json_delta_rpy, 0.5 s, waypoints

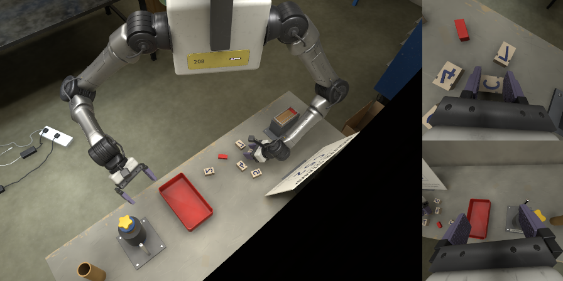R 433 -297 318, 53 56 -64, 72 -69 0, 94. L 174 151 33, -43 -57 -70, -79 61 -1, 43. Base. Camera 844 -114 1251, -52 6 -85, 11 99 0

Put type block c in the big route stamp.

{"right": {"position": {"x": 0.2, "y": 0.1, "z": -0.4}, "rotation": {"roll": 0.0, "pitch": -0.2, "yaw": -0.4}}, "left": {"position": {"x": -2.6, "y": 2.8, "z": 30.5}, "rotation": {"roll": 0.2, "pitch": -0.2, "yaw": -0.5}, "grip": 0.35}, "base": {"forward": 0.3, "left": -0.3, "turn_left": 0.0}}
